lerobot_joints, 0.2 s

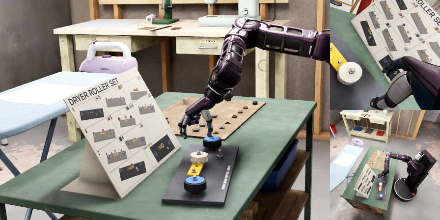R joints 105 34 -117 103 59 -67 93, 566 -113 92, 0 0 -100, 97 -23 0, 58, tips 13 4 104, 20 75 105, 5 75 106, -9 34 55, -18 32 49. Torso joints 535. Base. Camera 984 1396 609, -20 -94 -27, -97 22 -5
{"j1.pos": 105.3, "j2.pos": 33.7, "j3.pos": -116.7, "j4.pos": 102.6, "j5.pos": 59.2, "j6.pos": -66.8, "j7.pos": 93.1, "grip.pos": 73, "thumb_x.pos": 12.7, "thumb_y.pos": 3.8, "thumb_z.pos": 104.4, "index_x.pos": 20.0, "index_y.pos": 74.6, "index_z.pos": 105.5, "middle_x.pos": 5.0, "middle_y.pos": 75.0, "middle_z.pos": 105.5, "ring_x.pos": -8.6, "ring_y.pos": 34.4, "ring_z.pos": 54.8, "little_x.pos": -18.1, "little_y.pos": 32.2, "little_z.pos": 49.3, "t1.pos": 535.4, "forward.pos": 0.0, "left.pos": 0.0, "turn_left.pos": 0.0}

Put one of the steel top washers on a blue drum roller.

{"j1.pos": 108.1, "j2.pos": 42.0, "j3.pos": -119.9, "j4.pos": 107.4, "j5.pos": 58.1, "j6.pos": -66.2, "j7.pos": 92.8, "grip.pos": 73, "thumb_x.pos": 12.8, "thumb_y.pos": 3.6, "thumb_z.pos": 104.5, "index_x.pos": 20.0, "index_y.pos": 74.8, "index_z.pos": 105.5, "middle_x.pos": 5.0, "middle_y.pos": 75.0, "middle_z.pos": 105.5, "ring_x.pos": -8.6, "ring_y.pos": 33.4, "ring_z.pos": 55.5, "little_x.pos": -18.0, "little_y.pos": 32.7, "little_z.pos": 50.0, "t1.pos": 534.7, "forward.pos": 0.1, "left.pos": 0.0, "turn_left.pos": 0.0}
